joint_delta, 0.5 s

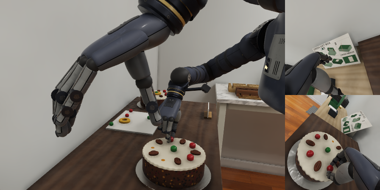R joints 45 45 -67 123 59 -59 -1, 396 -60 94, 0 0 -100, 34 94 0, 6, tips 16 32 124, 16 64 125, 7 44 66, -10 42 59, -22 41 53. L joints 66 86 -47 123 70 -85 53, 457 405 330, 0 0 -100, -95 -31 0, 96, tips 15 12 123, 21 -106 124, 4 -106 125, -13 -107 122, -28 -104 102. Torso joints 792. Base. Camera 371 680 440, 16 -95 -26, -98 -17 1

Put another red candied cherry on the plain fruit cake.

R517510504519498488539508t500493500i500505500m500499503r500498503l500499502 L499501499501499501501500 T501
